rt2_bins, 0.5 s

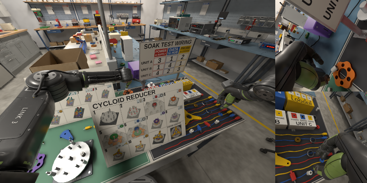R 422 -440 1030, -1 -1 -100, 93 -38 -1, 19, tips 15 30 124, 23 63 125, 6 63 125, -10 41 66, -22 39 60. L 662 74 978, 22 24 -94, -97 18 -18, 16, tips 15 -25 124, 15 -68 125, 6 -44 74, -9 -40 66, -22 -39 60. Base. Head 0 41. Camera 107 -2 1400, 75 0 -66, 0 -100 0

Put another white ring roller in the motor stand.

0 128 128 128 128 128 128 206 128 128 128 128 128 128 128 128 128 128 128 128 128 128 128 150 136 112 150 120 126 213 128 128 128 128 128 128 128 128 128 128 128 128 128 128 128 128 128 128 128 128
